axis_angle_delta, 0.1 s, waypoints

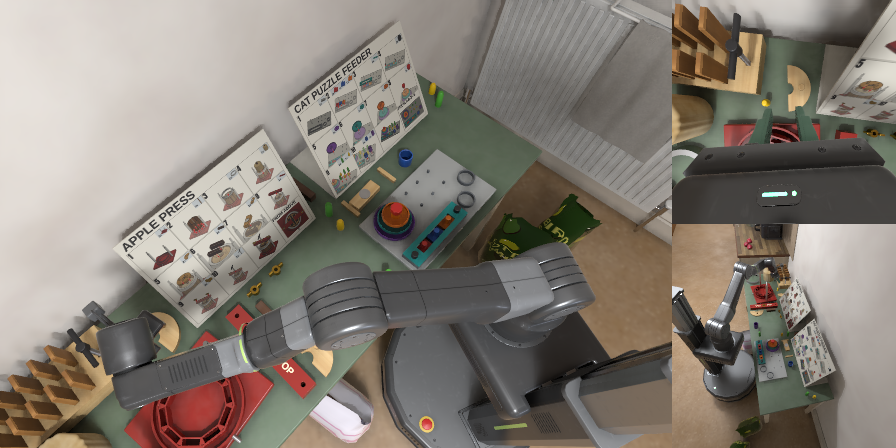R 308 770 174, 33 23 -91, 58 -82 0, 32. Base. Camera -38 448 1068, 43 -15 -89, -39 -92 -3

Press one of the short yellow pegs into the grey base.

position: -0.8 4.9 -5.1; rotation: 0.26 -0.24 0.94 3.7
